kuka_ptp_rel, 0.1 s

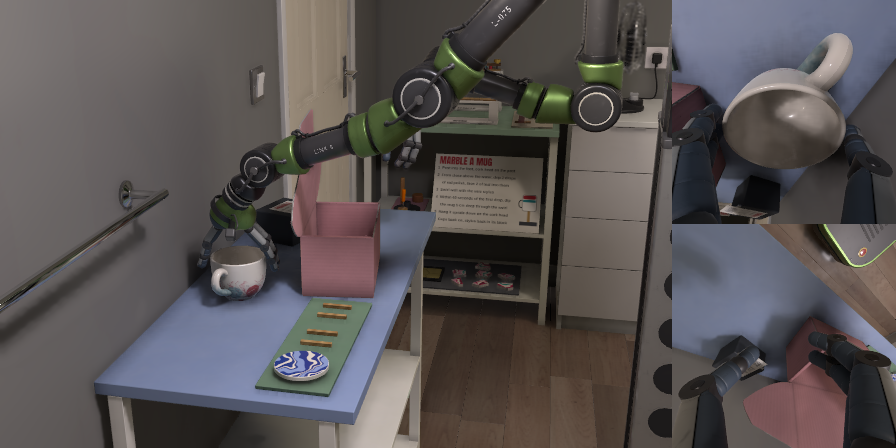R joints 0 -9 117 -18 -68 -128, 496 -224 205, 22 22 -95, -71 71 0, 54, tips 0 -36 146, 12 35 146, -12 35 146. L joints -2 35 36 -1 -29 -158, 720 168 74, 6 -24 -97, 97 25 0, 126, tips 0 75 146, 12 -74 146, -12 -74 146. Torso joints 784. Base. Camera 29 1607 702, 30 -90 -33, -95 -31 -2

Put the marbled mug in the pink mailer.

R: GRIP(53.9)
L: PTP_REL {A1 0.06, A2 0.24, A3 -0.54, A4 0.08, A5 0.29, A6 -0.11}
